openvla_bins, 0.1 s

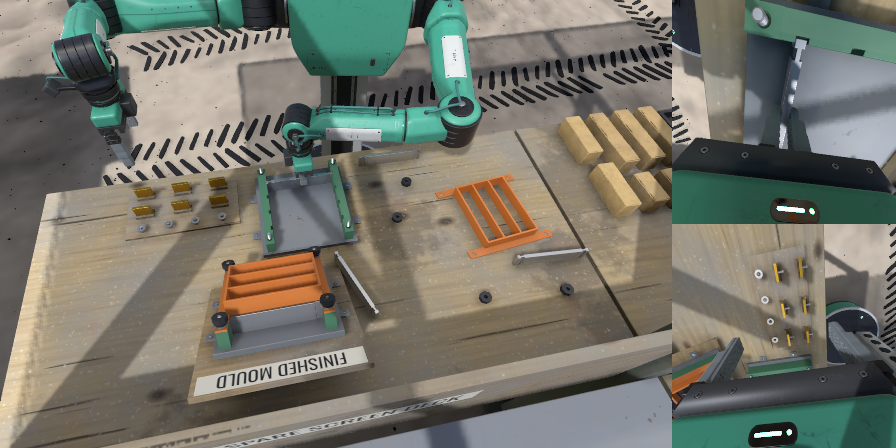R -454 -184 911, -2 54 84, -19 -83 52, 110. L -91 -127 1156, -1 54 84, 19 83 -53, 10. Base. Camera 953, 1 -54 -84

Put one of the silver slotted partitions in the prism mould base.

128 128 128 128 128 128 255 128 129 129 128 128 128 0 128 128 128
